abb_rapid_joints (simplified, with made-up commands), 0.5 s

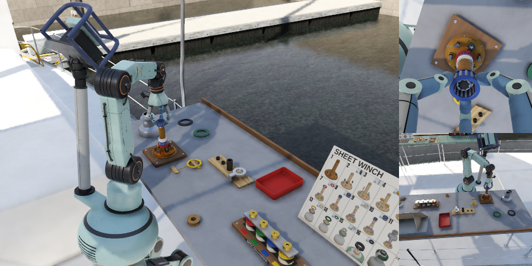R joints -20 -19 115 -4 73 43, 278 92 192, 0 0 -100, 93 -37 0, 37, tips 0 -27 146, 22 13 146, -24 14 146. Torso joints 140. Base. Camera -743 -1010 941, 67 56 -49, 62 -78 -5
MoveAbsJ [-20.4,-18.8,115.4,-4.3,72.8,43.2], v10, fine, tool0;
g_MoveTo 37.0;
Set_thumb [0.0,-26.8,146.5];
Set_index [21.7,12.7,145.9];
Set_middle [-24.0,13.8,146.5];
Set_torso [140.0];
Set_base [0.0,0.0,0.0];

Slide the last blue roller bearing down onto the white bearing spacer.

MoveAbsJ [-19.6,-16.4,122.6,-4.4,63.1,43.1], v150, fine, tool0;
g_MoveTo 22.1;
Set_thumb [0.0,-15.8,142.5];
Set_index [9.1,5.7,140.2];
Set_middle [-9.9,5.1,140.4];
Set_base [0.1,0.1,0.0];
